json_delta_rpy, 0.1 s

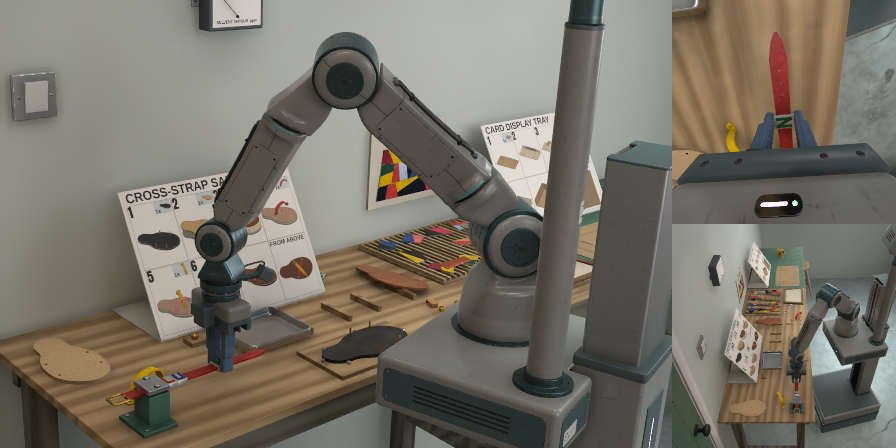R 462 244 71, 1 0 -100, -97 25 0, 27. Base. Camera -522 1420 837, 51 -80 -32, -83 -55 4

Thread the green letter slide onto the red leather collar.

{"arm": {"position": {"x": 4.1, "y": 14.9, "z": 0.0}, "grip": 0.01}}
